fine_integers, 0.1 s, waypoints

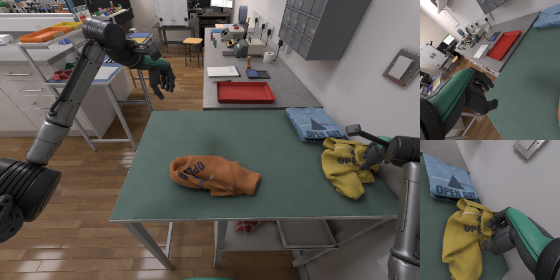R 428 -481 981, 12 -13 -98, 72 -67 18, 32, tips 15 23 124, 21 70 125, 4 70 125, -12 71 122, -28 73 110. L 600 144 1124, 9 -5 -99, -89 45 -10, 30, tips 15 -25 124, 21 -70 125, 4 -70 125, -13 -70 122, -27 -72 109. Base. Head 0 42. Camera 103 0 1395, 71 0 -70, 0 -100 0
42842,-48121,98103,27239,11931,907,3211,1465,2321,12421,2080,7019,12499,383,7046,12520,-1235,7072,12203,-2781,7283,10959,60018,14378,112423,-16179,26265,-1349,2972,1517,-2479,12429,2150,-6952,12538,379,-6951,12525,-1282,-6988,12191,-2749,-7162,10940,0,0,0,-6,7321

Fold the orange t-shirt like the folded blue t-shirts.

41909,-46759,102153,27238,11934,910,3325,1456,2335,12412,2085,7112,12499,375,7175,12532,-1230,7112,12201,-2777,7338,10960,60108,14407,112442,-16174,26264,-1305,2944,1529,-2462,12430,2148,-6958,12536,381,-6976,12521,-1279,-6993,12188,-2748,-7180,10941,-26,48,-4,-6,7477
